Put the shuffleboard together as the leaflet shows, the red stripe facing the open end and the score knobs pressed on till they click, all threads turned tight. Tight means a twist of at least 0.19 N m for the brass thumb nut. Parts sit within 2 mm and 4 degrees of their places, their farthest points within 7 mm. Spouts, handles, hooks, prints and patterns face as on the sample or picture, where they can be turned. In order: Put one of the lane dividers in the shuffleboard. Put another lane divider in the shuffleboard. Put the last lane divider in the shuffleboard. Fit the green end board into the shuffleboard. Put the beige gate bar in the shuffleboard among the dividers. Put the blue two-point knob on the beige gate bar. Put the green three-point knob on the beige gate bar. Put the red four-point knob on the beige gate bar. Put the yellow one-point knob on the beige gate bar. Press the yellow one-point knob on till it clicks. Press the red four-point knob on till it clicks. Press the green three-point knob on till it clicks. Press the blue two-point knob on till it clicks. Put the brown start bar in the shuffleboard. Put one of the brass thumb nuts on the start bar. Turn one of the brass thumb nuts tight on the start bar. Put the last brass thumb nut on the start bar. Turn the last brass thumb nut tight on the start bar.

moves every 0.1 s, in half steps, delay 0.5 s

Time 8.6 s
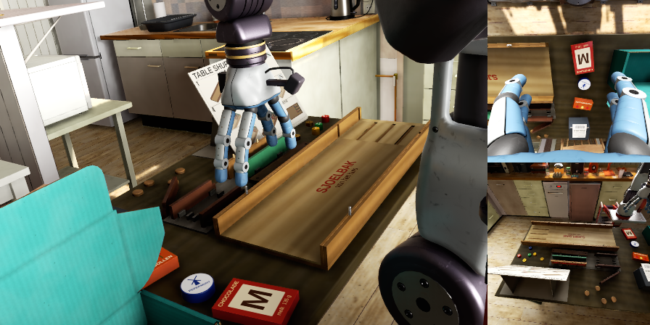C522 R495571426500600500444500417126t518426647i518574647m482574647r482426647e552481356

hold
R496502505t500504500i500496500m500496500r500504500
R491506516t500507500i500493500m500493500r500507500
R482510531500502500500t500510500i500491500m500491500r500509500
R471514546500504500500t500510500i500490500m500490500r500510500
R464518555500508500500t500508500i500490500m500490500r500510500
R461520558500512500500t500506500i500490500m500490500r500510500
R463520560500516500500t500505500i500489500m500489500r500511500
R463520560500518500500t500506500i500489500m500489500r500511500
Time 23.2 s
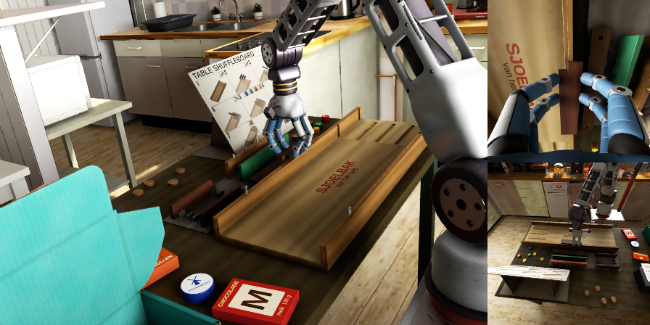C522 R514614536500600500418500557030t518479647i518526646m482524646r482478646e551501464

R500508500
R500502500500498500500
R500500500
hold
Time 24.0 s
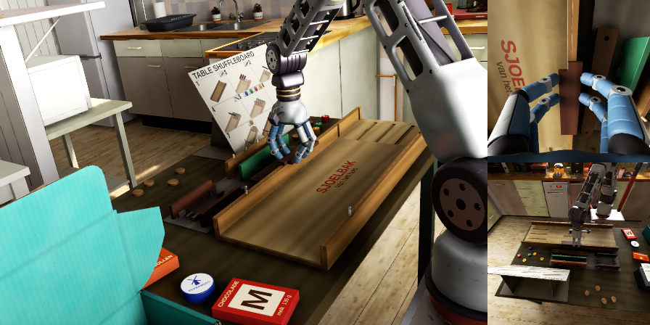C522 R515617535498600501415498553030t518479647i518526646m482524646r482478646e551502465

hold
Rt500499499i500500499m500500499
Ri500501500m500501500r500499500
R500498500t500495500i500505500m500505500r500495500
Rt500490500i500508500m500508500r500491500
R500492500
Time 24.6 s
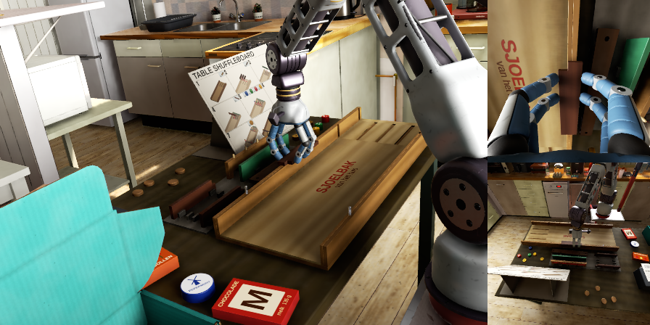C522 R515617535498600501415498553034t518478647i518527647m482526647r482476646e551502465

R500484500t500495500i500503500m500503500r500496500
R500468500i500499500
R500456500
R500452500
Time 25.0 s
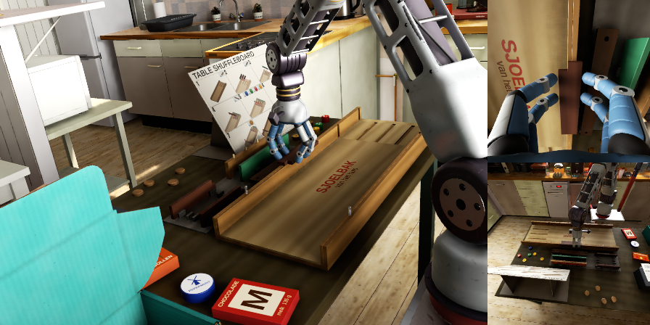C522 R515617535498600501415498553040t518474647i518530647m482529647r482473646e551502465

R500464500
R500480500
R500492500
hold
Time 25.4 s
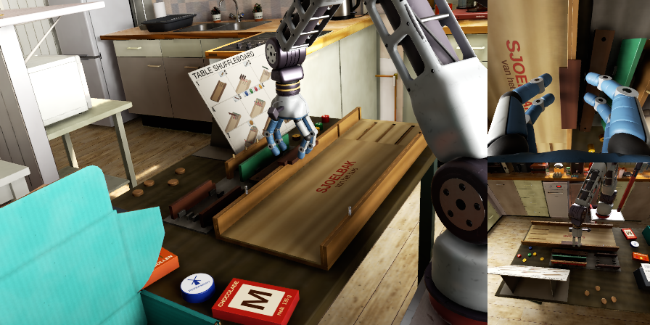C522 R515611535498600501415498553051t518467647i518534646m482534646r482467646e553500463

hold
R501502496498506503500t500502500i500498500m500498500r500502500
R501504488494512505500t500505500i500495500m500495500r500505500
R501506476490522510500t500508500i500492500m500492500r500508500
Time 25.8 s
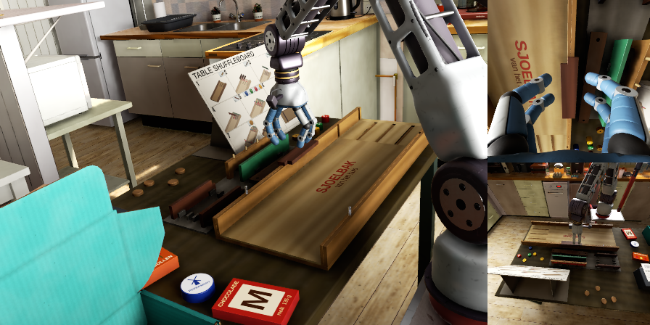C522 R515606535498600501415498553050t518467647i518533646m482534646r482467646e553499461

R498508466484532515500t500507500i500490500m500490500
R498508456476546522500t500505500i500495500m500495500r500505500
R496508449470556527500t500504500i500495500m500495500r500505500
R491502446464566531500t500503499i500496499m500496499r500504499
R487498450462572531500t500507498i500489497m500489497r500510497
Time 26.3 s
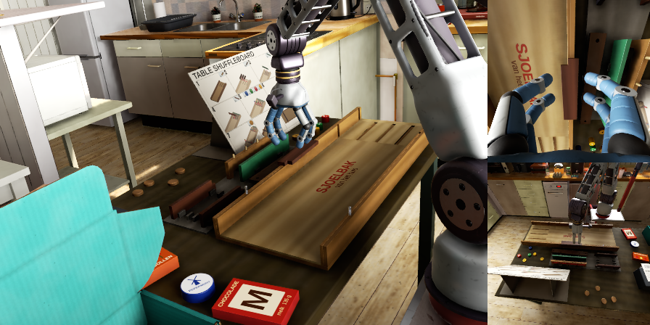C522 R515607534496600499418497557047t518469647i518532647m482532647r482469646e554498461

R487494458457574530500t500500501i500499500m500499500r500500501
R485490466456574532500t500504499i500495499m500495499r500505499
R487486478456574532500t500498501i500504502m500504502r500497502
R490482487456572532500
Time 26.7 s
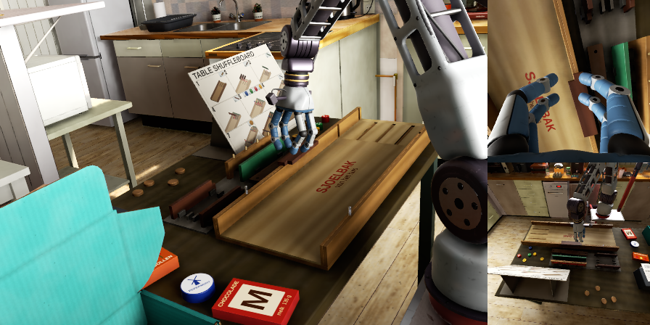C522 R514608526480597488438498578030t518477647i518523647m482524647r482477646e558497460

R494482498454572531500i500504501r500497501
R500484507454572531500
R507486518454572531500
R514488525454572531500
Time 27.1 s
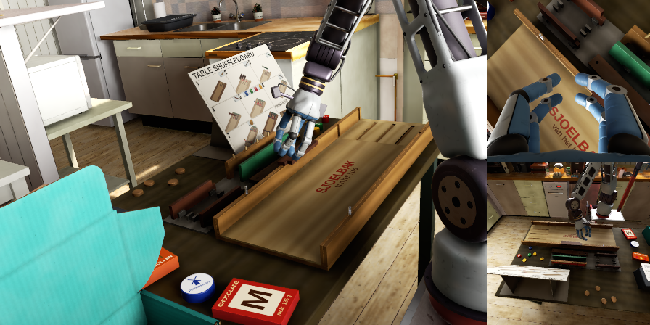C522 R510607516448583479489518598020t518481646i518517645m482517645r482482646e565495459

R522492531454572531500
R531494536454572531500
R544500541454572531500
R553504542456570532500
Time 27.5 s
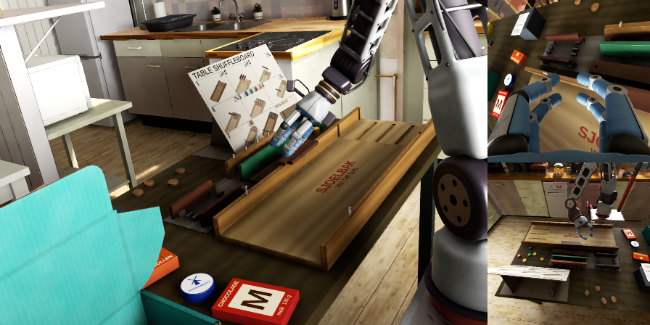C522 R509603516426566487525545586025t518479647i518521647m482521647r482480647e569494459

R560510540460568530500
R561512536464562528500
R557512530470552523500
R549512524477542518500
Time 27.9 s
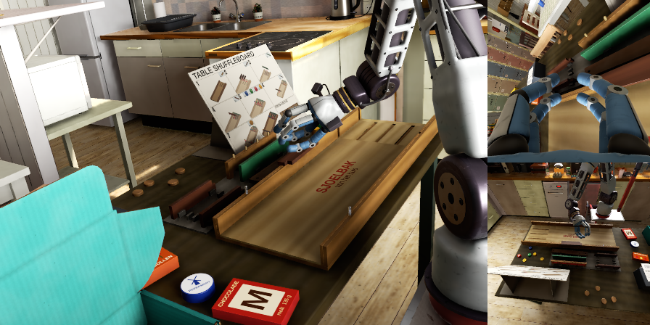C522 R512601522413548510547575547026t518479647i518521647m482521647r482479647e574495460

R535508514485528514500
R521508508491518508500
R508512506
R498522506
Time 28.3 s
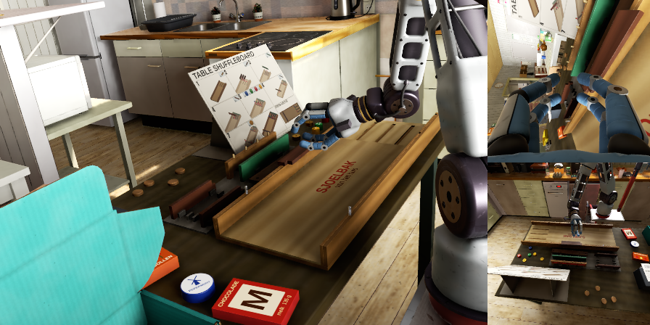C522 R524602531415537539540592501026t518479647i518521647m482521647r482479647e578496462

R490540507500500500500
R487552508
R487550508
R491536506
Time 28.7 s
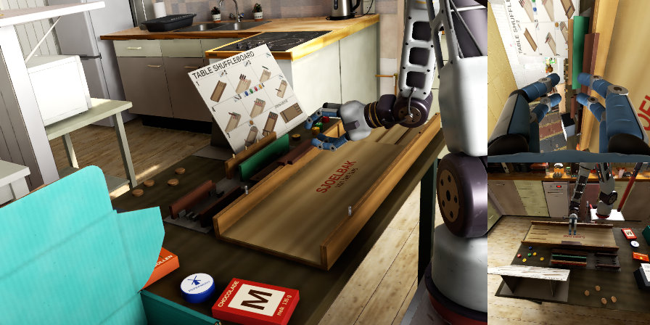C522 R532604535422534553528594481026t518479647i518521647m482521647r482479647e581497464

R495522504
R498512503
hold
hold
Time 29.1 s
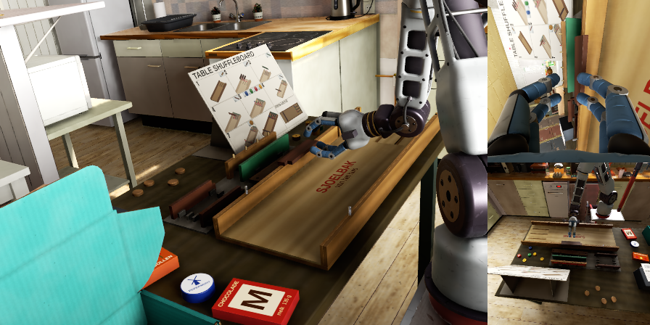C522 R531611536422534553528594481026t518479647i518521647m482521647r482479647e580501470

hold
hold
hold
R492504504
